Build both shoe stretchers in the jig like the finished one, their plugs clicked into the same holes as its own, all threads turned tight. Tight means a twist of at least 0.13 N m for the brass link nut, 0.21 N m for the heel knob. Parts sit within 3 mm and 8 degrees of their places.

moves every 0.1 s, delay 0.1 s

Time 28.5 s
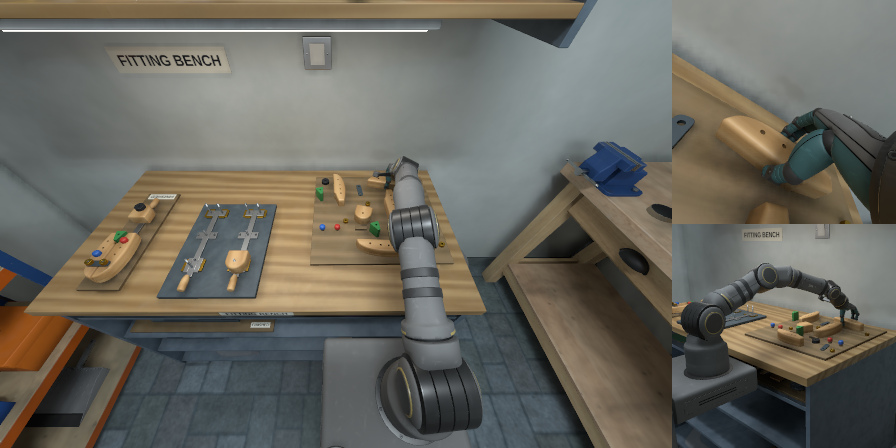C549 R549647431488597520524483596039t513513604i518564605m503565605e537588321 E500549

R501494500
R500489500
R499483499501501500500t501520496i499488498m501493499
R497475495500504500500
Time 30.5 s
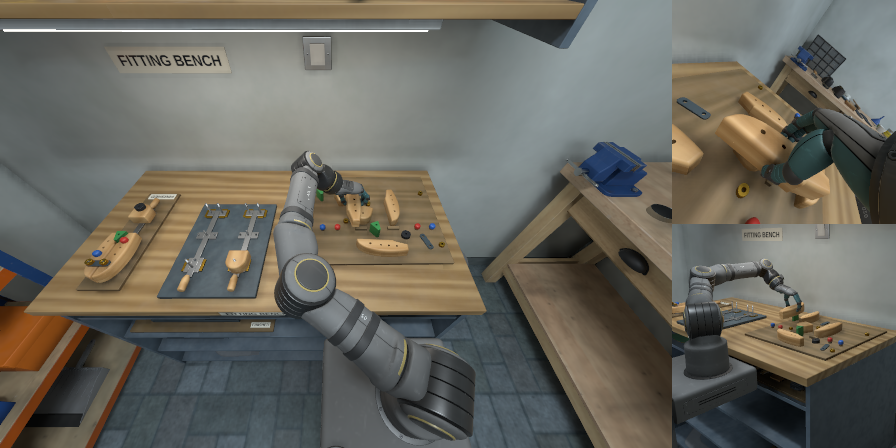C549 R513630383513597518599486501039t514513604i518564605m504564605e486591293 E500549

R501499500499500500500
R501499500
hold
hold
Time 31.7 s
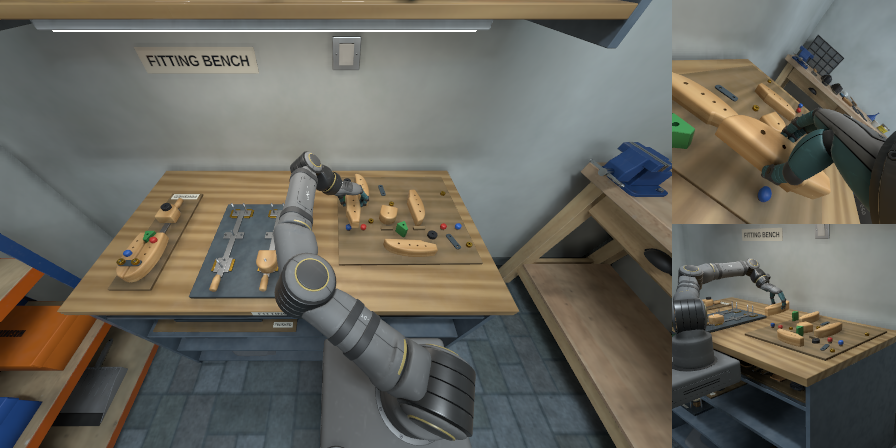C549 R513630383513598517599486501039t513513604i518564605m504564605e489591294 E500549

B500569500
B501569501
B501567501
B500563501
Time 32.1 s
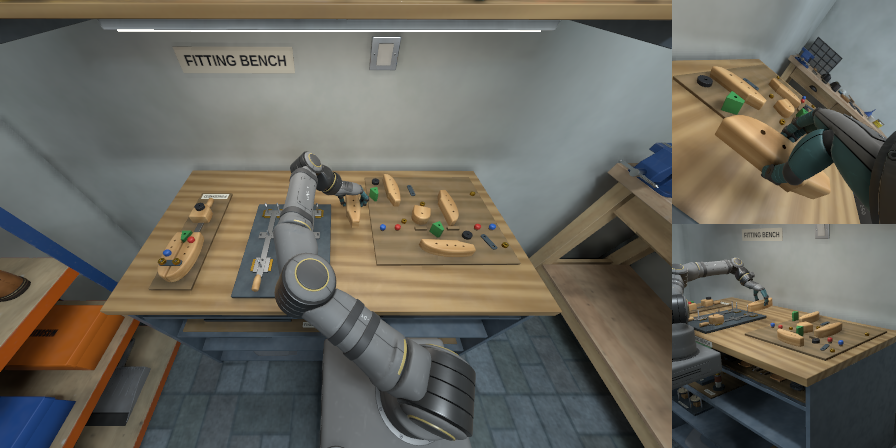C549 R513630383513598517599486501039t513513604i518564605m504564605e490591294 E500549

B500557500
B500548500
B500539500
B500528501
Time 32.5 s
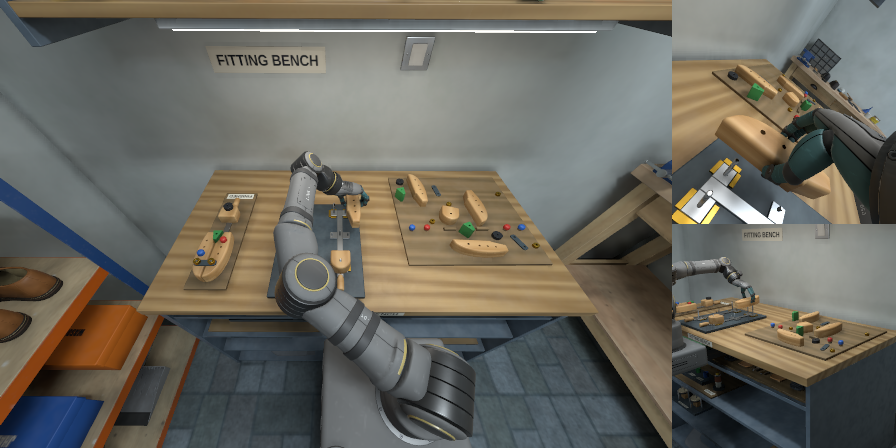C549 R513630383513598517599486501039t513513604i518564605m504564605e489591294 E500549

B500517501
hold
hold
hold
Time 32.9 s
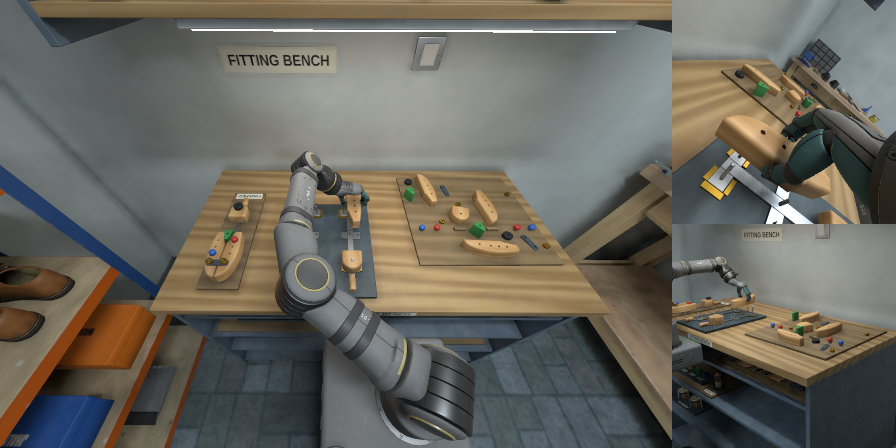C549 R513630383513598517599486501039t513513604i518564605m504564605e486591294 E500549

hold
hold
hold
hold
R505502501499501500500
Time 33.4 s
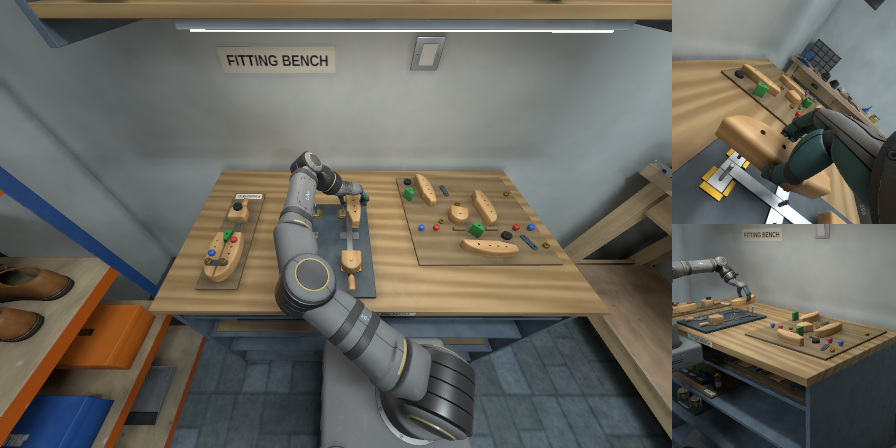C549 R513630383513598517599486501039t513513604i518564605m504564605e486591294 E500549

R508505501498501499500
R510507502497501499500
R509506501497501499500
R506505501498501499500
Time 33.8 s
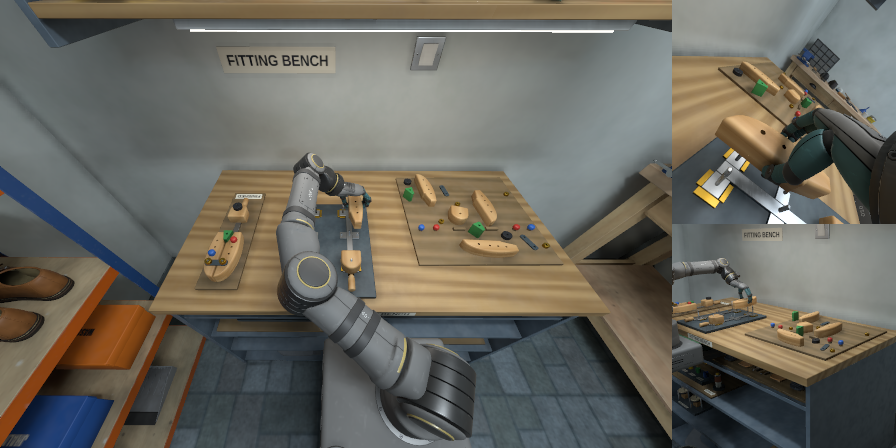C549 R515632384514598515599485501039t513513604i518564605m504564605e487592295 E500549

R504504500
hold
R501500499
R501500500
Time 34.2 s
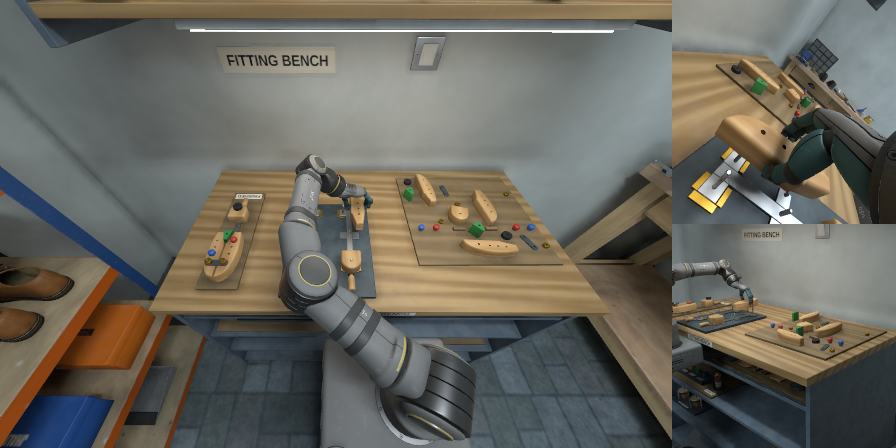C549 R516633384515598513599484500039t513513604i518564605m504564605e487593296 E500549

hold
R501500501
hold
R500500501
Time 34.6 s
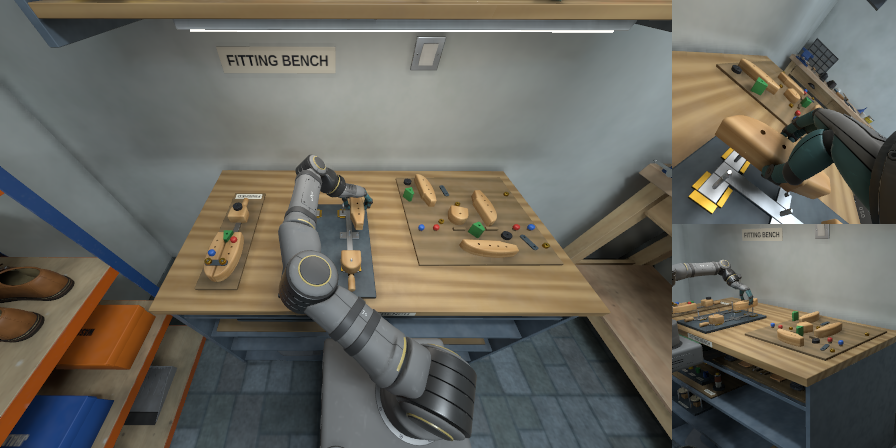C549 R516634384515598513599484500039t513513604i518564605m504564605e487593296 E500549

R500500500
R500501499
R501501499
hold
hold
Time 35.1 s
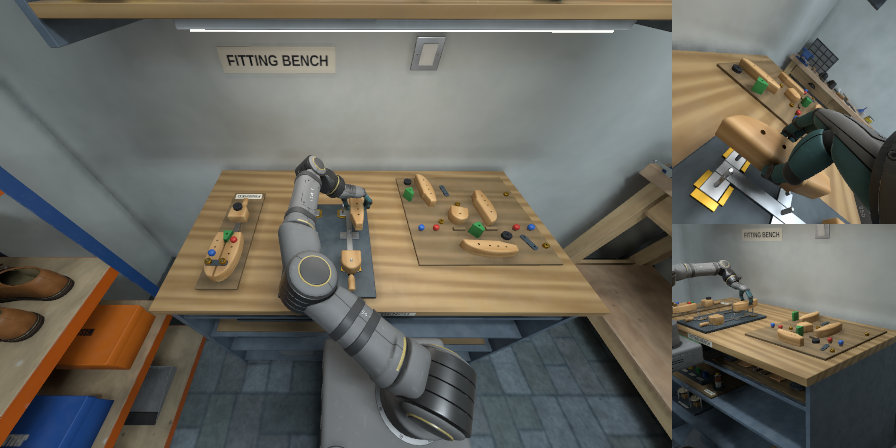C549 R516634384515598513599484500039t513513604i518564605m504564605e487593296 E500549

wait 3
R502499500
hold
R502499500
hold
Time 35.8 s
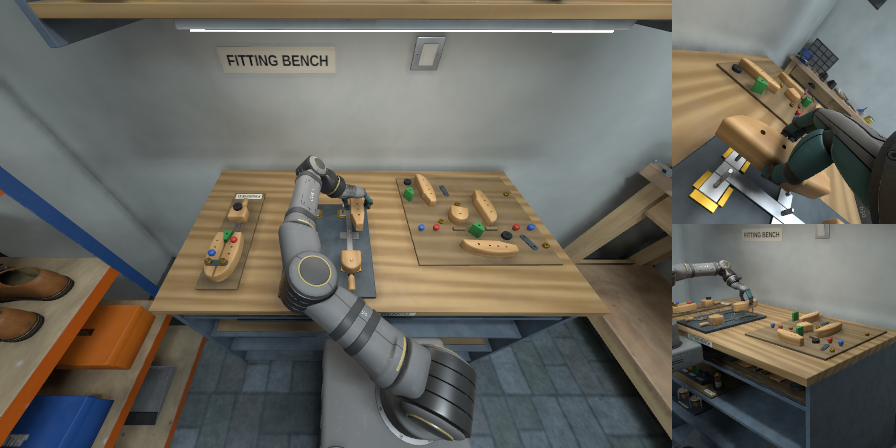C549 R516634384515598513599484500039t513513604i518564605m504564605e487593296 E500549

hold
R501500500
R501503500
R501505500
R501506500
R501505500
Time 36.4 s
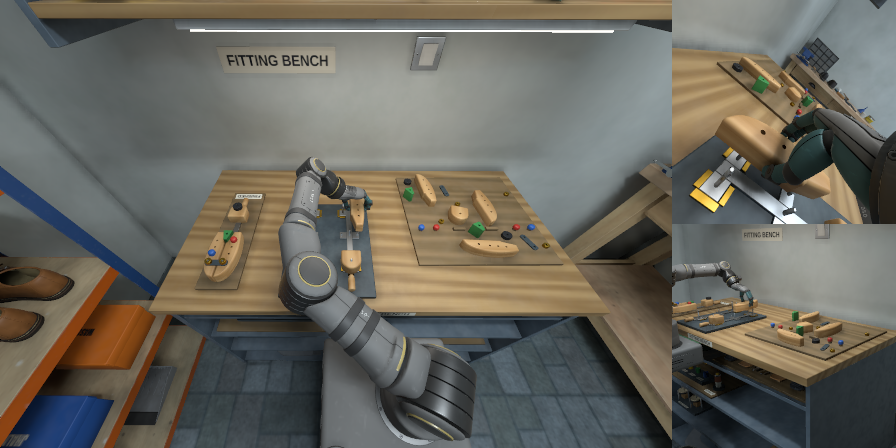C549 R516636384515598513599485500039t513513604i518564605m504564605e487593296 E500549

R501506500
R501506500
R501506500
R501505500
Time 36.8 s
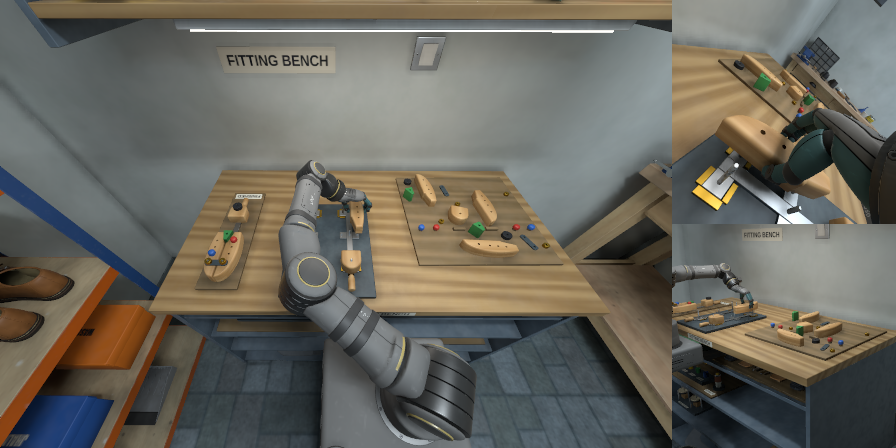C549 R516638384515598513599485500039t513513604i518564605m504564605e486594296 E500549

R501506500
R501506500
R501506500
R501505500
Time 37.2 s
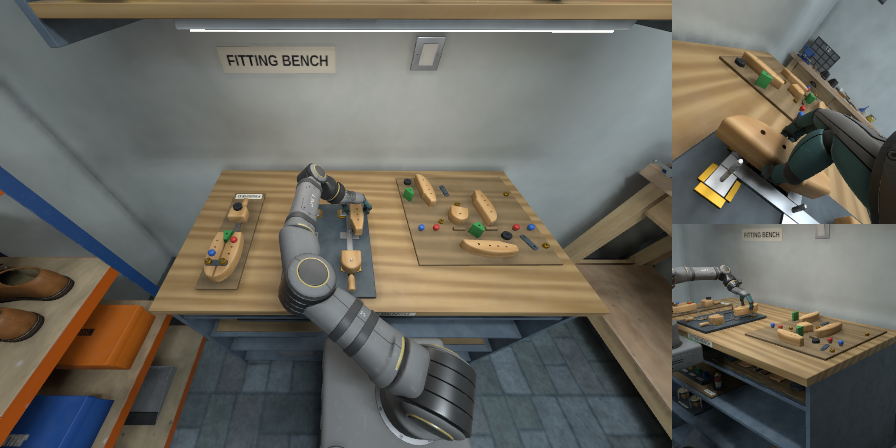C549 R516640384515598513599484500039t513513604i518564605m504564605e486595296 E500549

R501505501
R501506501
R501506500
R501506500
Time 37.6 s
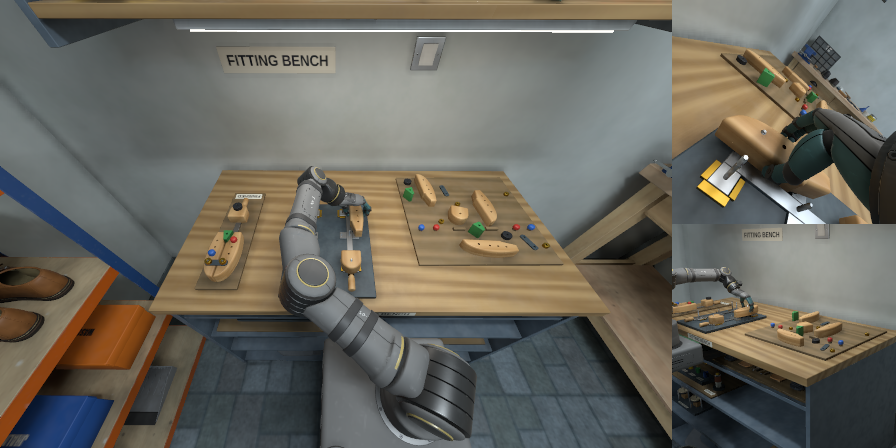C549 R516643384515598513599485500039t513513604i518564605m504565605e486596297 E500549

R501505500
R501504500
hold
hold
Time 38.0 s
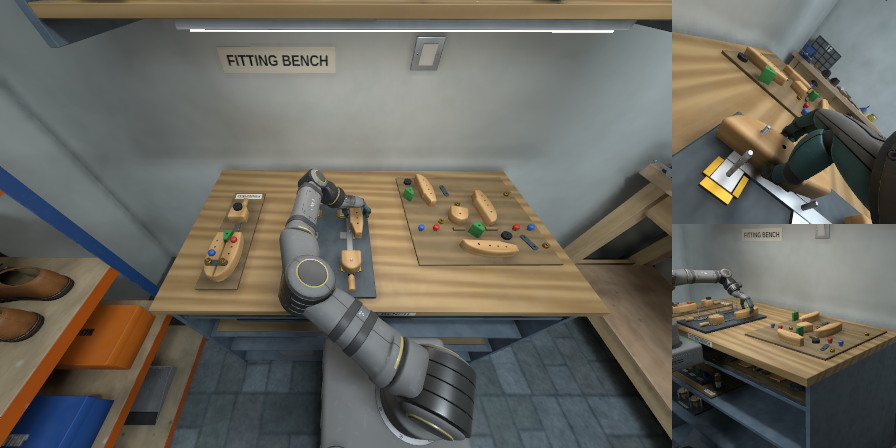C549 R516645384515598513599484500039t513513604i518564605m504564605e486597297 E500549

hold
R501500500t501515498i500491499m500494499
Rt500505500i500497500m500498500
R501499500t500499500i500501500m500501500
Rt500499500i500501500m500501500
Rt500499500i500502500m500502500
Rt500498500i500502500m500502500
Rt500495500i500506500m500505500
Rt500492500i500509500m500509500
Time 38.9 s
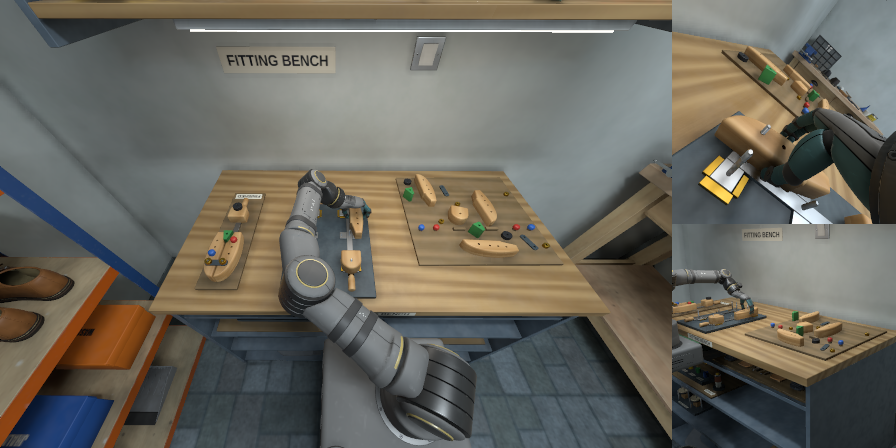C549 R516645384515598513599485500044t513510605i518566606m504567606e486597297 E500549

Rt500494500
hold
hold
hold
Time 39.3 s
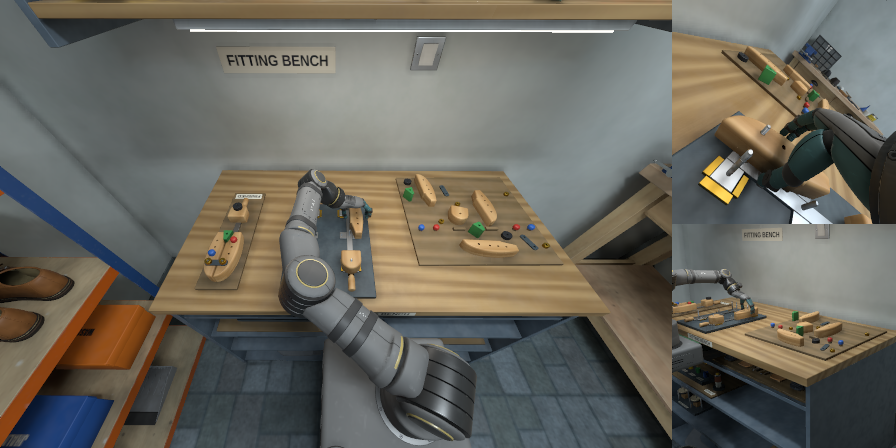C549 R516645384515598513599485500060t513503605i518575606m504576606e486597297 E500549

R501499500
R501496500
R501493500
R501487500
R502481500t500501500
R507476501
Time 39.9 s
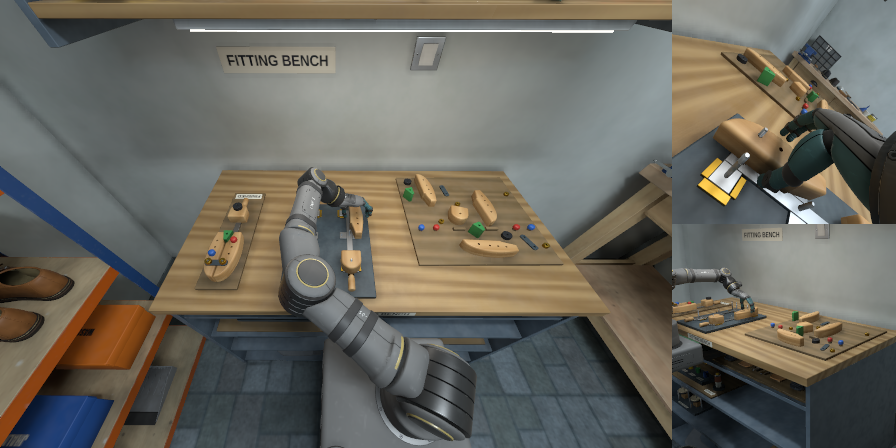C549 R516643384515598513599485500060t513503605i518575606m504576606e486596297 E500549

R516474502500500499500
R536479504500499498500
R555484506501499497500e507492505
R571489507501499497500e510494510
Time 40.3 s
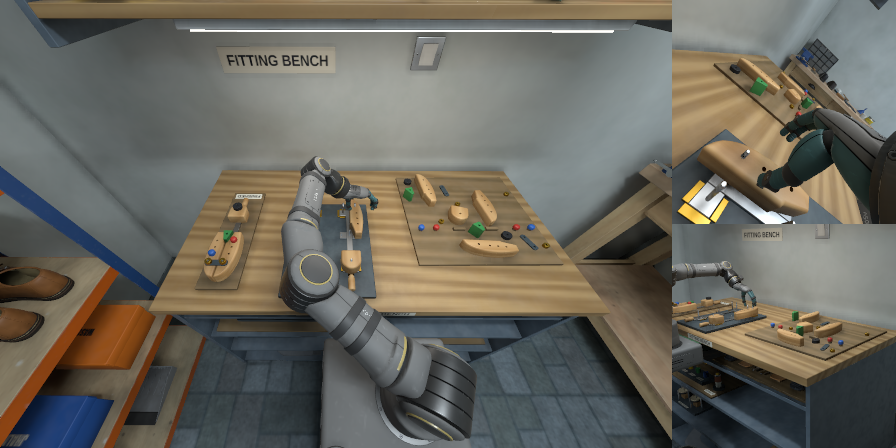C549 R521634385516598513599484500059t513503605i518575606m504576606e488592297 E500549

R577492508501499497500
R579494508501498496500
R579496509501498496500
R579497509501498496500
